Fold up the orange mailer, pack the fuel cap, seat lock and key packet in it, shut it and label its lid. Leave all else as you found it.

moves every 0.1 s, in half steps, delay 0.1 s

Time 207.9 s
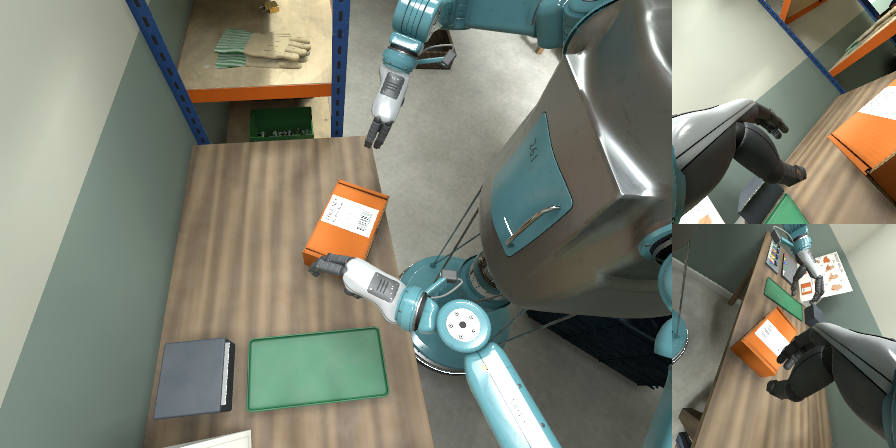C560 R525623377489599511464507407030t515524624i521569625m504569625e572595452 L502633298447581525573558464060t515490624i521416625m504416625e575603210

hold
hold
hold
hold
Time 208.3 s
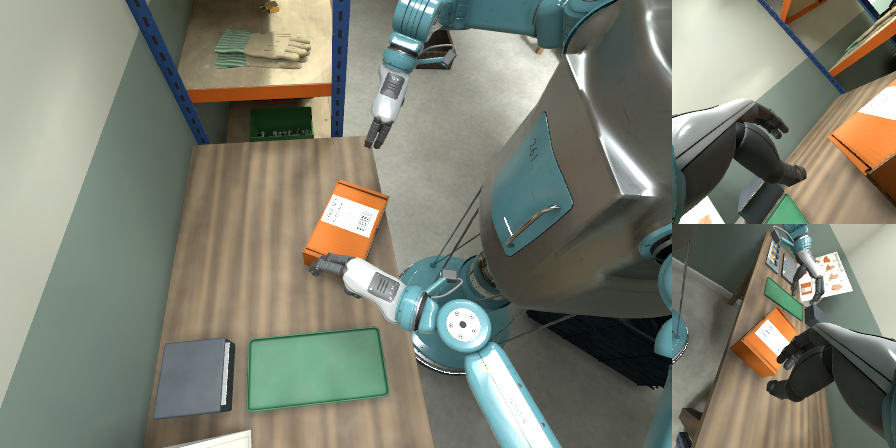C560 R525623376489599512464507407030t515524624i521569625m504569625e572595452 L502633298447581525573558464060t515490624i521416625m504416625e575603210

hold
hold
hold
hold
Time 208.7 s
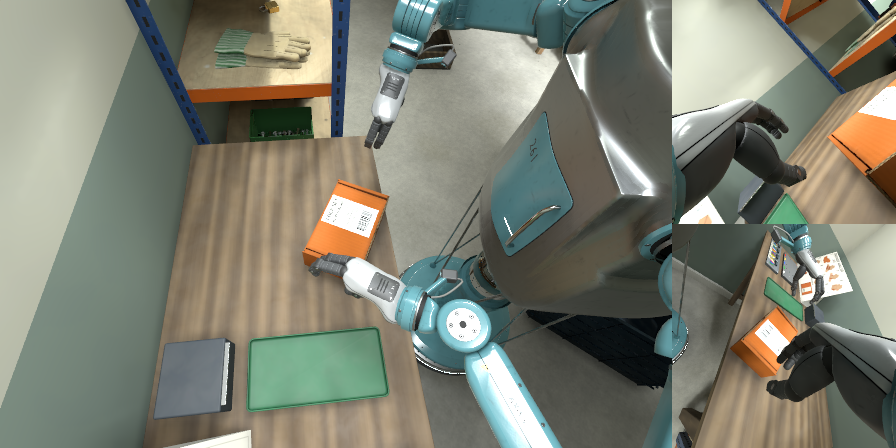C560 R525623376489599512464507407030t515524624i521569625m504569625e572595452 L502633298447581525573558464060t515490624i521416625m504416625e575603210

done
